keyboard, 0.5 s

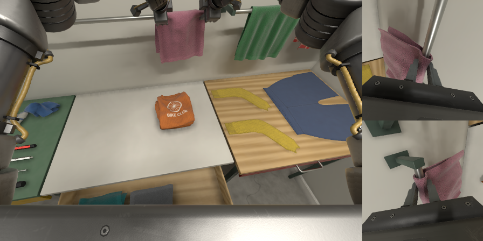R 91 229 733, -25 57 79, 10 82 -56, 23. L -79 228 704, -3 57 82, -10 -82 56, 23. Base. Head 0 54. Camera 1553, 0 81 58, 100 0 0

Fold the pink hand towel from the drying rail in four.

R> d1 r2 s4 x4 L> d2 r3 s5 x4
